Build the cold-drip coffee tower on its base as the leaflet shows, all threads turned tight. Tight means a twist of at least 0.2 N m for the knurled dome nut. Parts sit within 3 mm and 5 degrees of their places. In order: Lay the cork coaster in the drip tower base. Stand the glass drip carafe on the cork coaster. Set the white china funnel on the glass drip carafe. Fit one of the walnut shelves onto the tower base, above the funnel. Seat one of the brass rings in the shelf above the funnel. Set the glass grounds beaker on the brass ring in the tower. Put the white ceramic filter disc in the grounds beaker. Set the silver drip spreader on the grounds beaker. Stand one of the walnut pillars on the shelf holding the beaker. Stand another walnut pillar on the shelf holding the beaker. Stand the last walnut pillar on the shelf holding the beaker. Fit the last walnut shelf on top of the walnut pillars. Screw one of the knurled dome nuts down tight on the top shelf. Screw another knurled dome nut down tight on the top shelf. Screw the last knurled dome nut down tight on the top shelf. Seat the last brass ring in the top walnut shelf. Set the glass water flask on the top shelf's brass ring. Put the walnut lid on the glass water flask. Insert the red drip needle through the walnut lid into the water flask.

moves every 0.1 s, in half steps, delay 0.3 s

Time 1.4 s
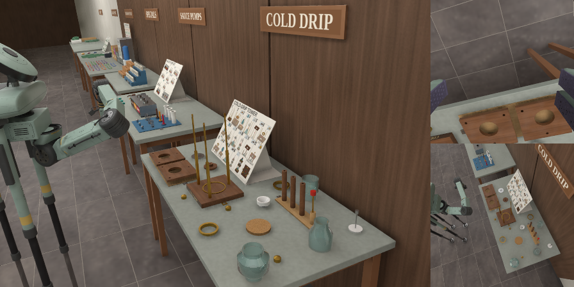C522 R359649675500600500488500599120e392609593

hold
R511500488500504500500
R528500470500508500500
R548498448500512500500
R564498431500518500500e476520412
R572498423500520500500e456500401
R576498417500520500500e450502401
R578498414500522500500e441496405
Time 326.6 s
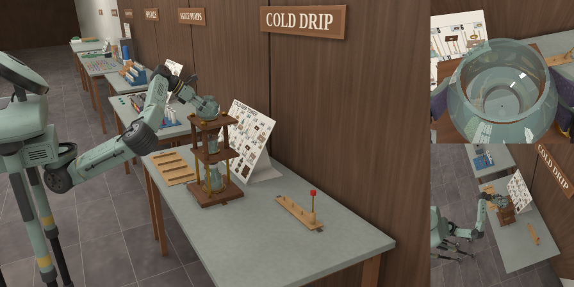C522 R488607621577564510513499401100e430605533

hold
hold
hold
R490492497
R472478497
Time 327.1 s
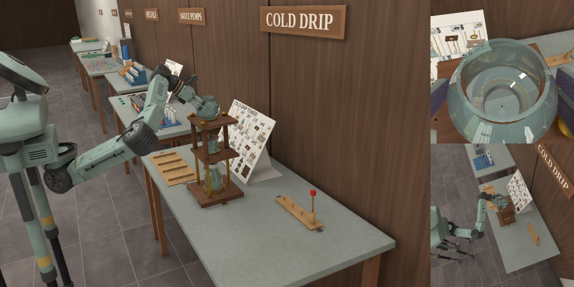C522 R488607621577564510513499401120e430605533

R457464496
R449458494
R447458493
R445456496
R443468513498500504484
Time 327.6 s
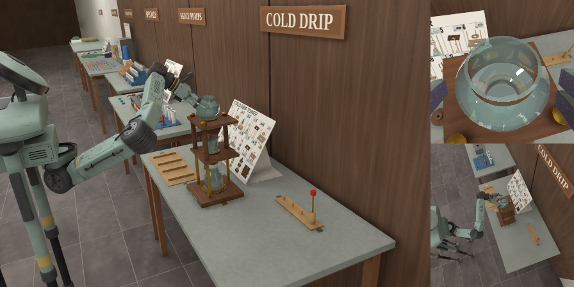C522 R482602620577563510513499401120e428601532

R438488540497502505500
R442514567497504510500
R451534585496504512500e505492586
R463548591496504512500
R471560595496502512500
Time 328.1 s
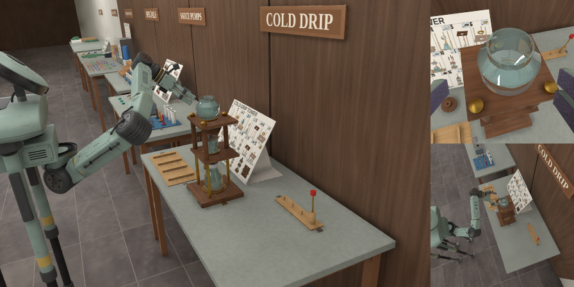C522 R466595625575565509512499401111e425594540

R477566592497502510500
R484572586499500511500
R495580579499500511500
R506592571498500512500
R514598559501500512500
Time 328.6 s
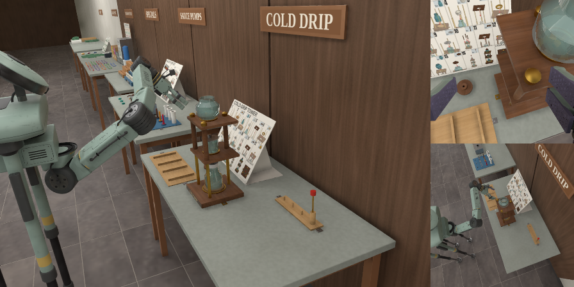C522 R458609648568573504509496401104e426596563

R519600550501498512500
R522602543501496512500e518562530
R524604540501498512500
R526606541502498510500
R525604538502498510500
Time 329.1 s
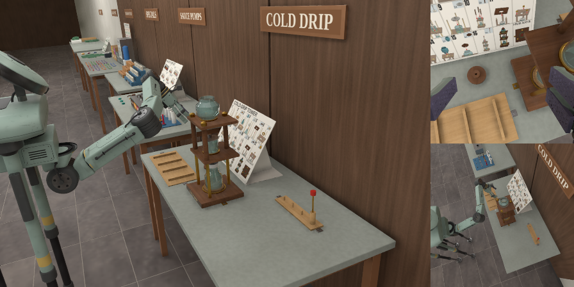C522 R460633665560580503510496401104e429609576

R525604538502498510500
R526604536502498510500
R526604536502498510500
R529606535502498510500
R528600533502498510500
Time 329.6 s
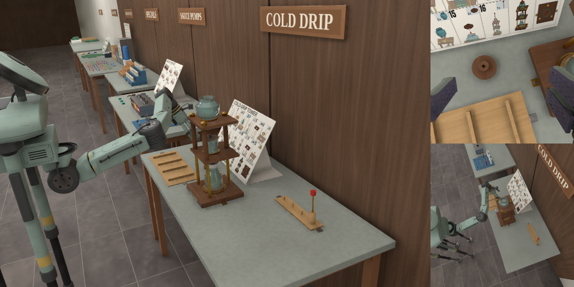C522 R467661675552585504511498401104e431624584

R525592529502498510500
R522576523503498508500
R518556518
R511532510502500501500
R504514505
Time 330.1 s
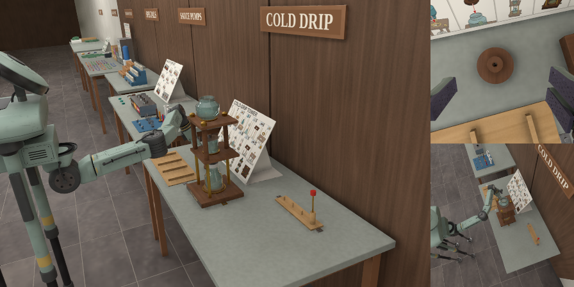C522 R474687684543590504513499401104e429637593

hold
hold
hold
R509516500
R517534502
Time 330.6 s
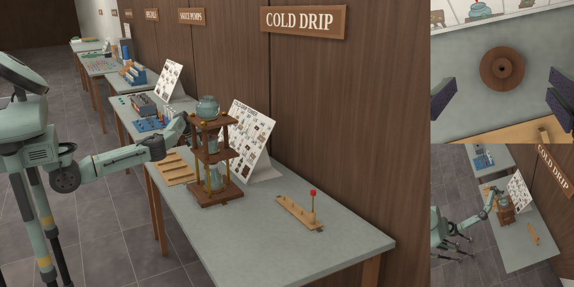C522 R476693686542591505513500401104e428640595

R521546504
R519544503
R517538502
R515532501
R508518502
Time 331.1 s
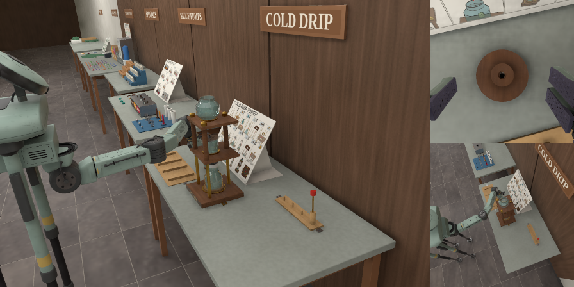C522 R479701686542591505513500401104e427644597

hold
R500500500
hold
R500500500500500500461
R500500500
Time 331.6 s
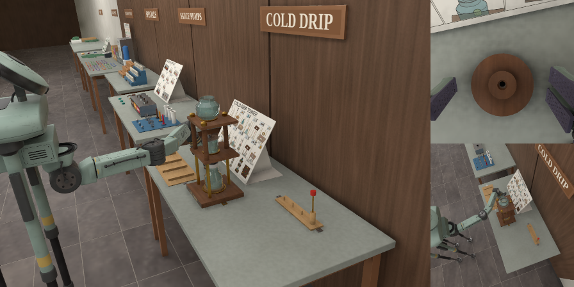C522 R481706687542591505513500401104e426646598

hold
hold
hold
hold
hold
hold
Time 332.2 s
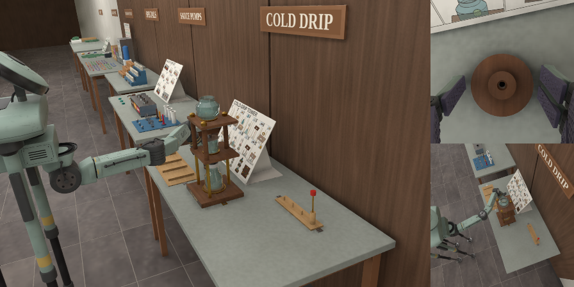C522 R481706687542591505513500401078e426646598

R500496500
R500478500
R500458500
R500450500
R500458500
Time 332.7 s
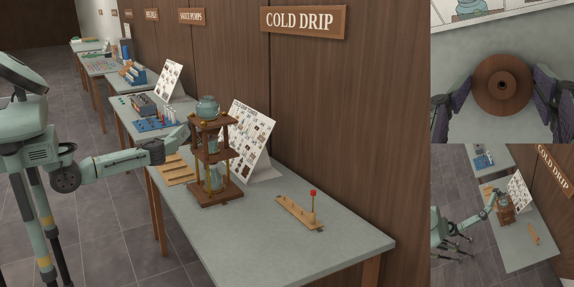C522 R481705687542591505513500401073e426645598

R500476500
hold
hold
hold
R496476500500498500500
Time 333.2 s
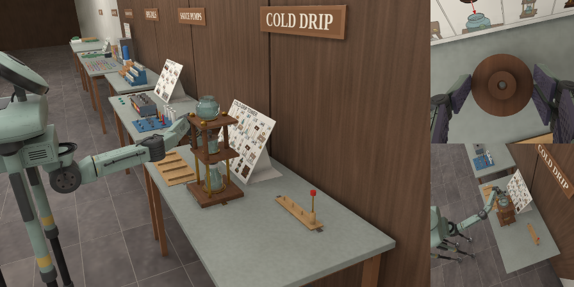C522 R481696686542591505513500401073e427641598

R492448498498494499500
R488420496498492499500
R488408494498490499500
R488398489498488499500
R490392484498486499500
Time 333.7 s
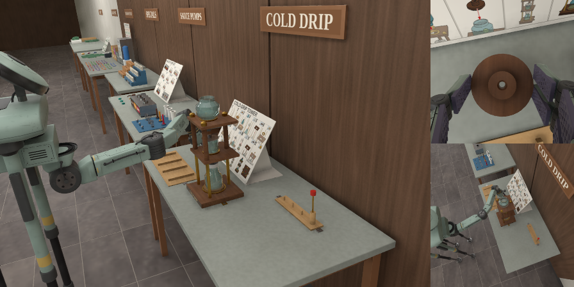C522 R480686686543590506516499401073e427636596

R493392478499486502500
R499394472499484502500
R503394468502482501500
R507394465502480501500
R508396463502480501500e502460470
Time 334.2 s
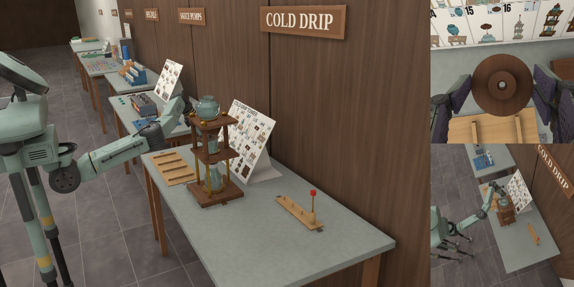C522 R478659682542590511529498404073e428622590

R506400463500482500500
R508398459500480500500
R508398459500480500500
R508400459500480500500
R507400456501480498500
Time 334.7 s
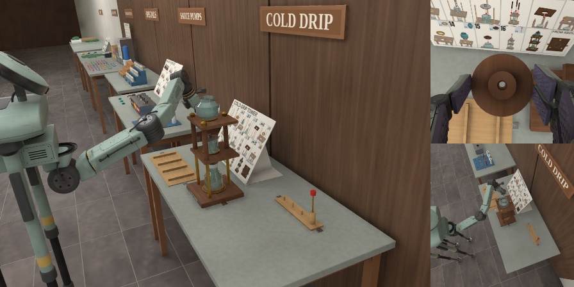C522 R479631672539590519546500411073e429611581

R508400450501480498500
R507404447501480498500
R507406443503480499500
R507412438504480497500
R508418429502482496500
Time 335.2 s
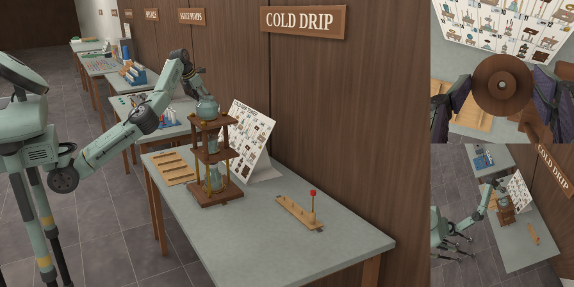C522 R481605659535590527562500421073e425599575

R508430421501482498500
R508446407500484500500
R510464399497484501500
R512488403496488503500
R515506415495490504500
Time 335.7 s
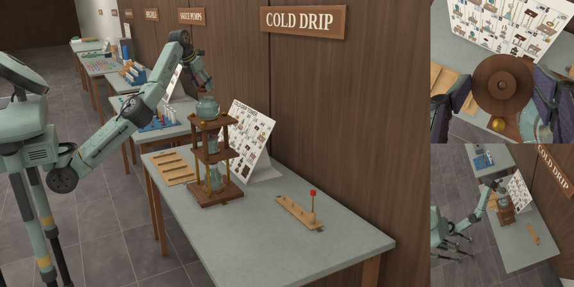C522 R483585640531589534574500433073e422591565

R513520437495494504500
R507524461495496504500e515520472
R501518485e511516488
hold
hold
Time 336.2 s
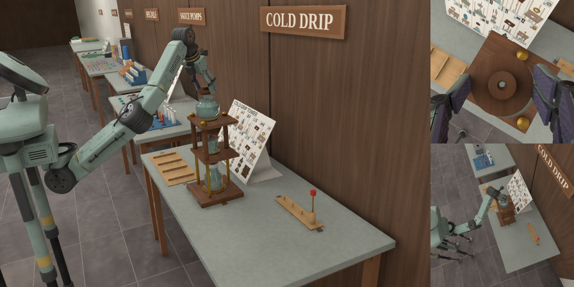C522 R486586620526590534579500439073e425593551

R500498500
hold
R502504501
R502510501
R503512499
R501512498
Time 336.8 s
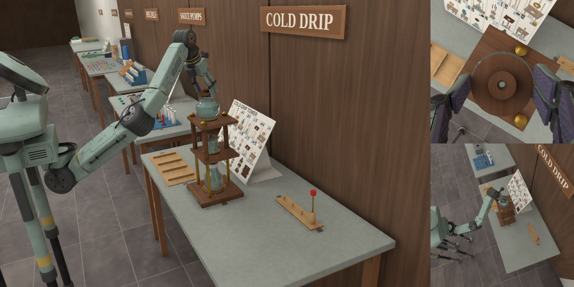C522 R486587620526591534579500439073e426594550

R500512500
R500512500
R498508499
hold
hold
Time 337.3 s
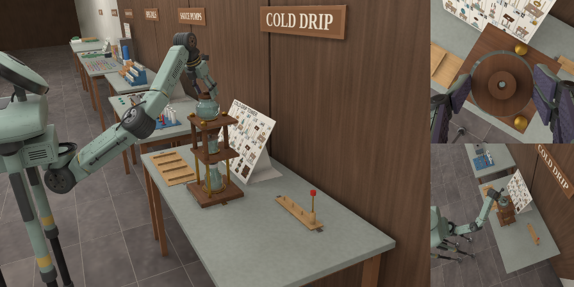C522 R486591620526591533579500439073e427596548

hold
R502500501500500500517
hold
R500500500
hold
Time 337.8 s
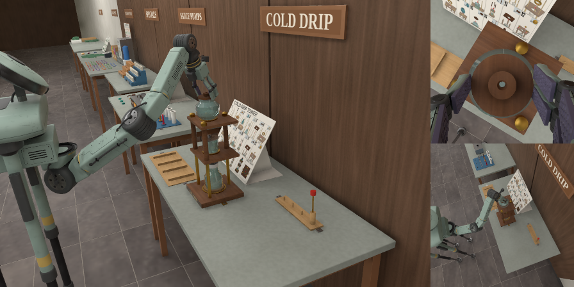C522 R486591620526591534579500439073e427596548

hold
hold
R498496499
R493478492
R488458485500500500460
R487452482
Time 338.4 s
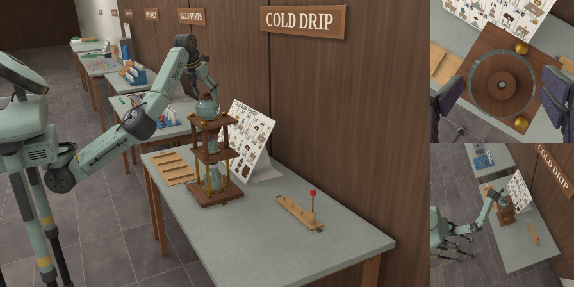C522 R486591620526591534579500439090e427596548

R488460485
R495478493
hold
hold
hold
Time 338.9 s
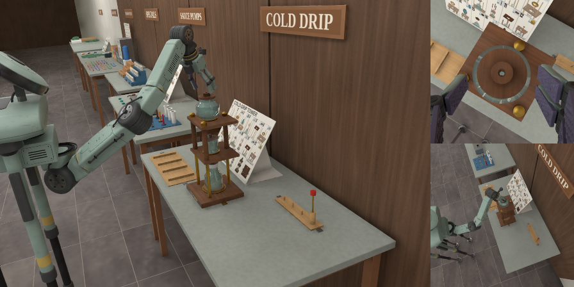C522 R483582616526591534579500439073e423590550

hold
hold
B503497501
B510489503
B520480505
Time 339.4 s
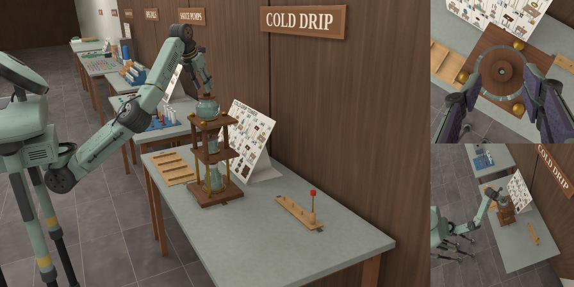C522 R483582616526591534579500439050e424590550

R504502497500500500500 B527473507
B529471508
B525475507
B515484505
hold
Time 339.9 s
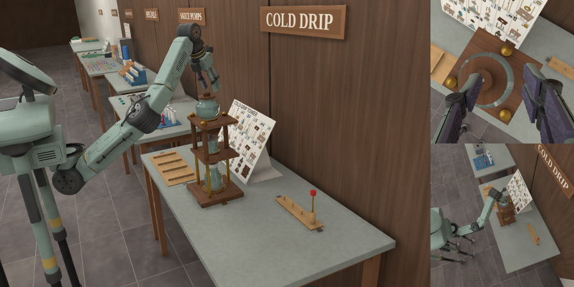C522 R495582614525591534580500440050e436590546

hold
hold
R503502499
hold
hold
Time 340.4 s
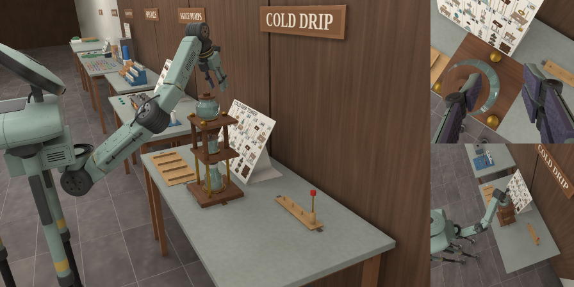C522 R498581614525591534581500441050e441590545

hold
R516510484501502498500
R534520468505506496500
R552534451507510495500
R559546444507510495500
R564556439507512492500
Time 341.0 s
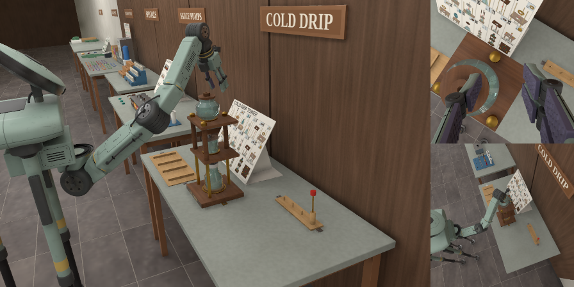C522 R501583611526590534580499440050e442592541

R565562438507512492500
R562566438507512492500
R559566439507514492500
R559568439507514492500
R559568439507512492500
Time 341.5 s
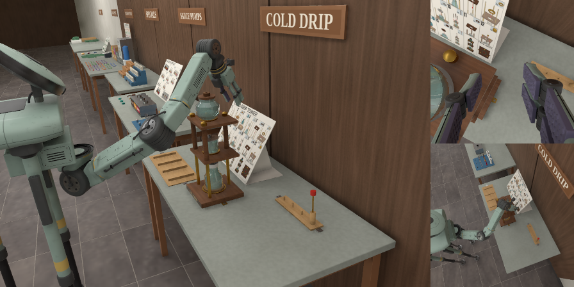C522 R517596596535586537574499432050e447604524

R561570440505512491500e504560452
R562572438505514491500
R559570439507514492500
R556568440507514492500
R558568441507512492500
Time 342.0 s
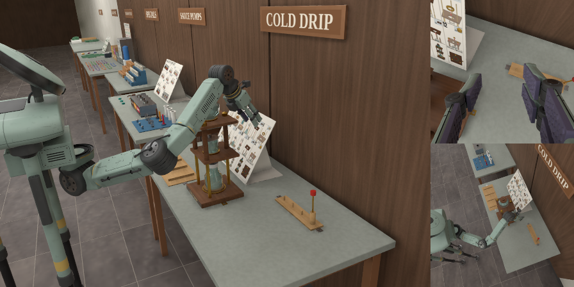C522 R532614580546581536565497424050e448619510

R558570441505512491500
R560574437506514490500
R558570441508514490500
R558568441507514492500
R558568441507514492500
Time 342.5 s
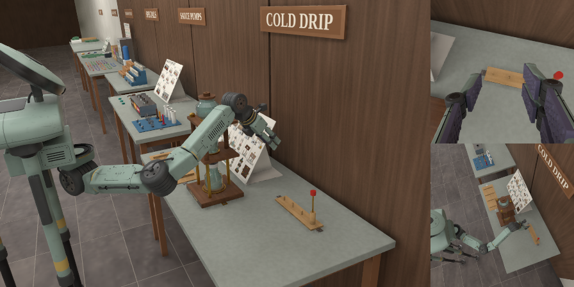C522 R548633565556575535555498417050e446633501

R561570440505514491500
R560570442505512491500
R556568449505512491500
R551560458505510491500
R540544470504508493500
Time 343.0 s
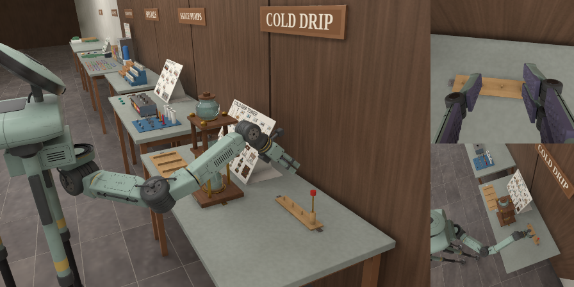C522 R563651549565569532545499411050e446644499

R528532479502506497500
R514514492501504498500
R505504498
hold
hold
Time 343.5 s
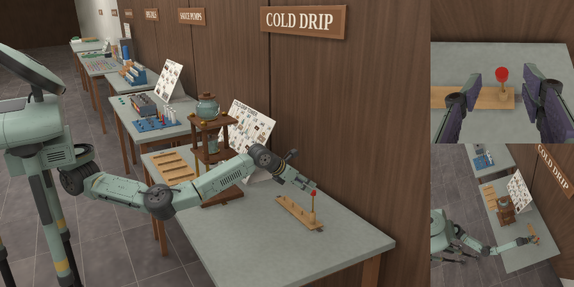C522 R574664540570565529539500408050e447649502

hold
hold
R498500499
hold
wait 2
R507510508
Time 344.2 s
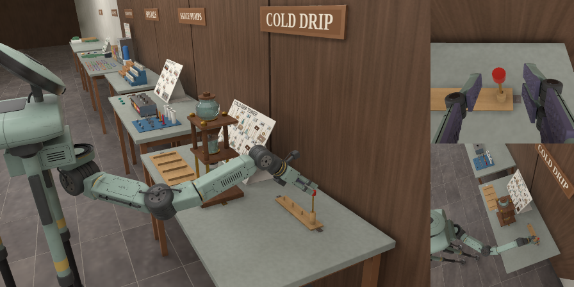C522 R574664540571565529538500407050e447649501

R516520516
R524528518
R526528515
R522522510
R518516508
R511510504
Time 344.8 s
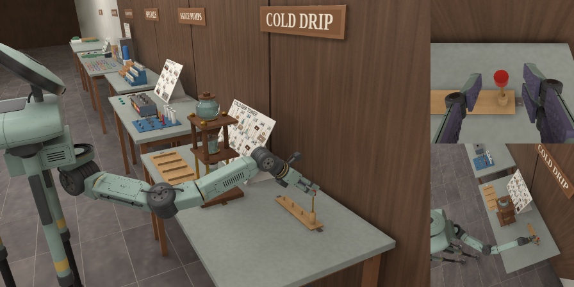C522 R578668543570565529538500408050e449650507

hold
hold
R500498500500500500462
R500500500
hold
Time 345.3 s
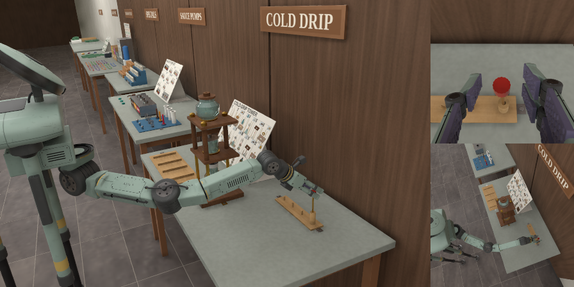C522 R581671544570565529538500408050e451650511

hold
hold
hold
hold
hold
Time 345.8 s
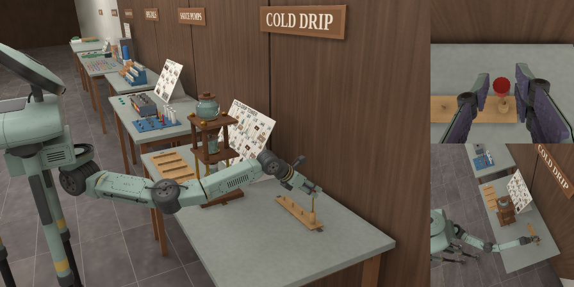C522 R581671544570565529538500408022e451650511

R500496500
R500476500
R500452500
R500436500
R500434500
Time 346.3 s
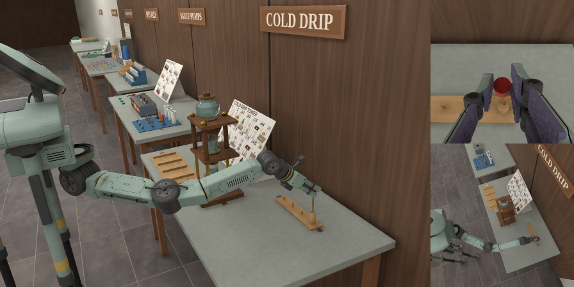C522 R581671544570565529538500408021e451649511

R500444500
R500456500
R500474500
R500490500
R500500500501500498500
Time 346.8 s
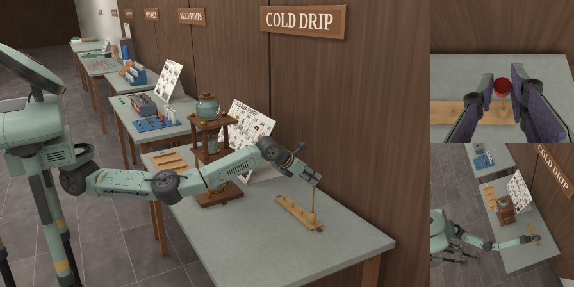C522 R581656544570565529538500408021e452640513

hold
R500500500
R499496502
R491478511500498500500
R481456522499496502500
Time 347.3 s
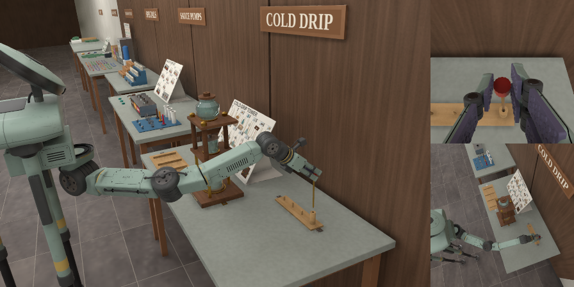C522 R581654544571564530538500408021e452640513

R469432535501492503500
R459420544502492501500e498472495
R454412550502490501500e497468496
R451410555502490501500e499464502
R451408555502488501500
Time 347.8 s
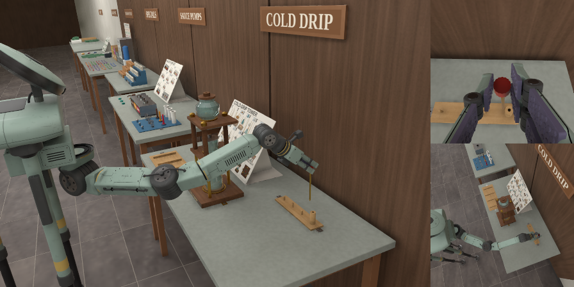C522 R577643550569565532541501409021e451635511

R450410557501488503500
R451412555499488502500
R450408557500488500500
R448410556500488500500
R446412555499486502500
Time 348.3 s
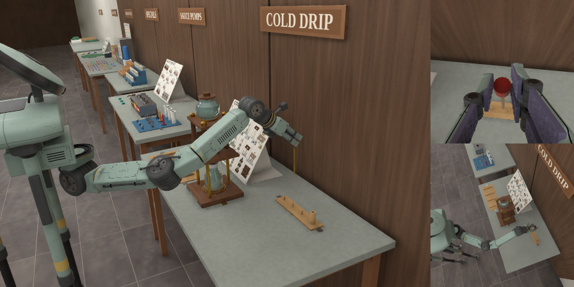C522 R564620564565565539550502413021e450624513

R446414555499486502500
R445414554500486500500
R442414555502484501500
R440418554502484501500
R438420554500484500500
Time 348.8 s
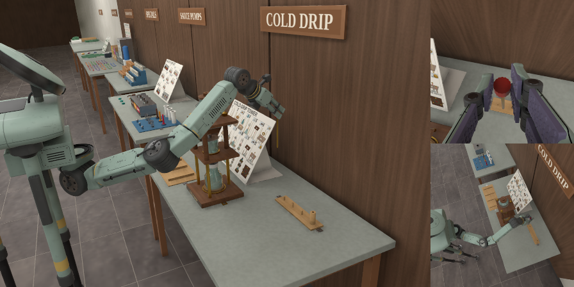C522 R550597578560566546559502420021e448610520

R433422554500482500500
R430426552500482500500
R427428553501482498500
R422430553502482497500
R419436551504480497500
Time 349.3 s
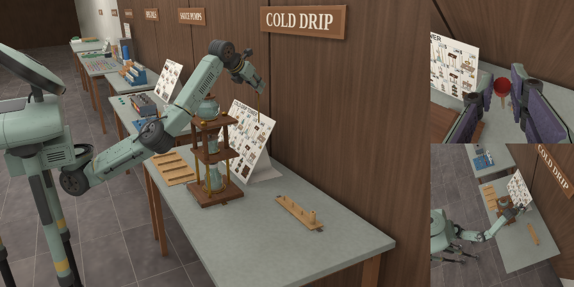C522 R533576592552566555571502430021e444598529

R415440549504480497500e489482516
R411442549505478496500
R409446548505478496500
R406450546504478497500
R409460543499478502500
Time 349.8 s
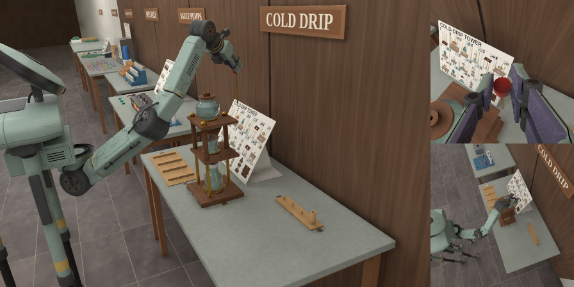C522 R512559606544563564582502443021e441591533

R417472538495480504500e490482538
R440490530495484504500e499496531
R463506521495490504500
R483510509
hold
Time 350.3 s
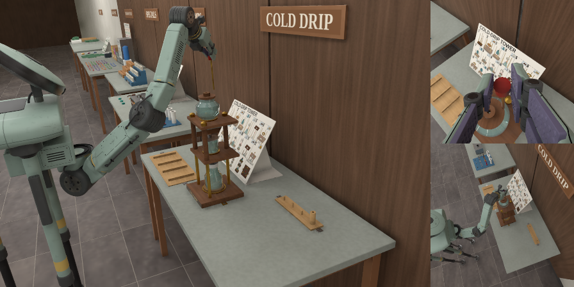C522 R489548617531563571591501459021e438587539

hold
hold
R500504500
R500510500
R500514500502500501500
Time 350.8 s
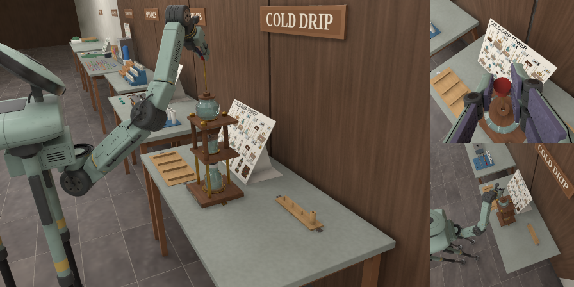C522 R486549618528565571592502462021e438587539

R500516500
R500522500
R500524500
R501518498
hold
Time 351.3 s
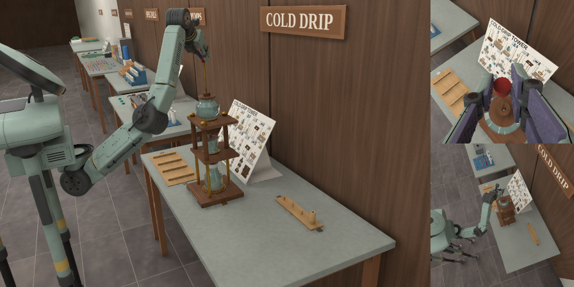C522 R486552619528564571592503461021e441591536

hold
hold
R500520500
R499540502498500499500
R502554501
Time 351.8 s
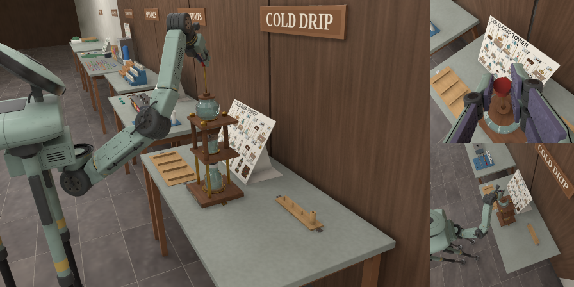C522 R486555618528564571592503462021e442593535

R500558500497498501500
R500560500497498501500e522548480
R499562502
R499562502497500501500
R500558500
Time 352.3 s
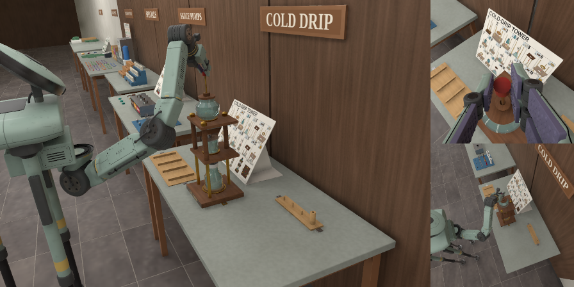C522 R486568619528565571592502462021e447603529

R498548499498500499500
R500536500
R500520500
hold
hold
